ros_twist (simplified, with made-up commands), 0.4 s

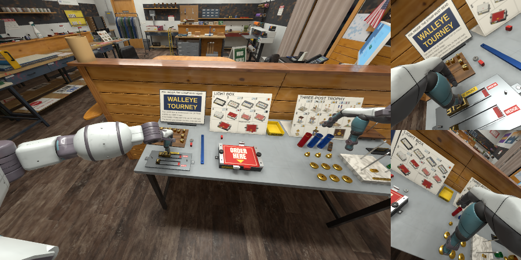R 618 -559 292, 0 0 -100, 100 0 0, 119, tips 21 -14 152, 30 130 154, 6 130 155. L 643 237 68, 0 0 -100, -100 -1 0, 15, tips 22 -33 153, 23 -83 155, 9 -55 92. Base. Head 7 42. Camera 132 10 689, 74 9 -67, 12 -99 0

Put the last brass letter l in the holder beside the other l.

right_twist: {linear: {x: 0.000, y: 0.000, z: 0.000}, angular: {x: 0.00, y: 0.00, z: 0.00}}
right_gripper: {position: 0.119}
right_thumb: {thumb_x: 0.000, thumb_y: 0.000, thumb_z: 0.000}
right_index: {index_x: 0.000, index_y: 0.000, index_z: 0.000}
right_middle: {middle_x: 0.000, middle_y: 0.000, middle_z: 0.000}
left_twist: {linear: {x: 0.273, y: -0.015, z: 0.014}, angular: {x: 0.00, y: 0.00, z: -0.29}}
left_gripper: {position: 0.015}
left_thumb: {thumb_x: 0.000, thumb_y: 0.000, thumb_z: 0.000}
left_index: {index_x: 0.000, index_y: 0.000, index_z: 0.000}
left_middle: {middle_x: 0.000, middle_y: 0.000, middle_z: 0.000}
cmd_vel: {linear: {x: 0.000, y: 0.000}, angular: {z: 0.000}}
head: {pan: 0.00, tilt: 0.00}
